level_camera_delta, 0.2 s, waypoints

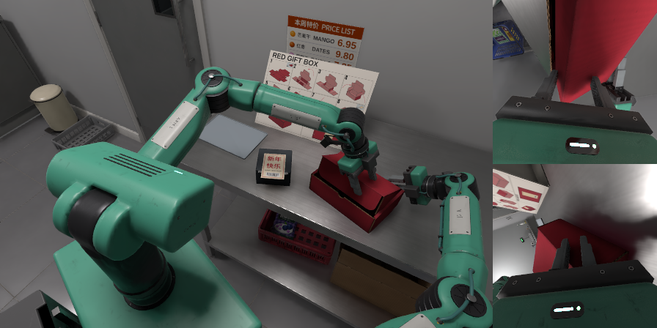R 417 771 624, -61 54 59, 35 84 -41, 20. L 311 690 558, 36 92 -18, 75 -17 64, 59. Base. Camera 828, -4 73 69, 100 5 0

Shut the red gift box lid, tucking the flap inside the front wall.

R500500500500500500500 L499508500505499494499 B500500500
